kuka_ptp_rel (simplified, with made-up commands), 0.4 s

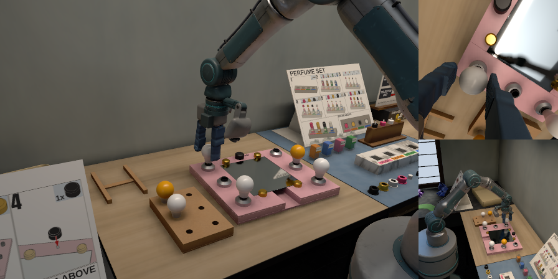R joints -17 41 92 1 47 -92, 605 172 82, 0 1 -100, -95 -31 0, 54. Torso joints 114. Base. Camera -196 572 514, 83 -40 -39, -42 -91 4

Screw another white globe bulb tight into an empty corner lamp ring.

PTP_REL {A1 1.68, A2 1.33, A3 -2.63, A4 -0.19, A5 1.21, A6 -51.36}
